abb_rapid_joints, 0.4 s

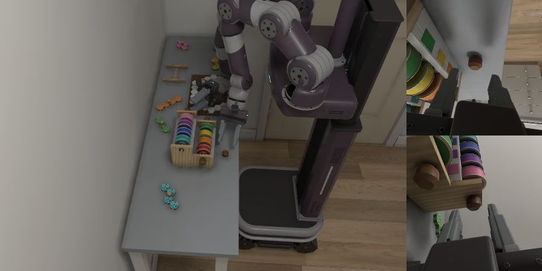R joints -9 65 68 57 -46 -99 -101, 416 25 98, 59 81 5, -9 0 100, 40. L joints -39 53 29 116 86 -33 -149, 281 163 60, 17 56 -81, -95 30 1, 46. Torso joints 803. Base. Camera 310 1069 1106, 5 -66 -75, -100 -7 0
T_ROB_R: MoveAbsJ [-8.7,64.7,67.6,57.1,-46.2,-99.3,-100.9], vmax, fine, tool0;
T_ROB_R: g_MoveTo 39.9;
T_ROB_L: MoveAbsJ [-39.5,53.0,29.1,116.0,86.2,-32.9,-149.2], vmax, fine, tool0;
T_ROB_L: g_MoveTo 45.5;
Set_torso [802.6];
Set_base [0.0,0.0,0.0];

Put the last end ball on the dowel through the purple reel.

T_ROB_R: MoveAbsJ [-8.8,64.9,67.6,56.9,-46.1,-99.3,-100.8], vmax, fine, tool0;
T_ROB_L: MoveAbsJ [-34.7,58.7,32.7,109.6,78.2,-34.9,-144.9], vmax, fine, tool0;
Set_base [0.0,0.1,0.0];
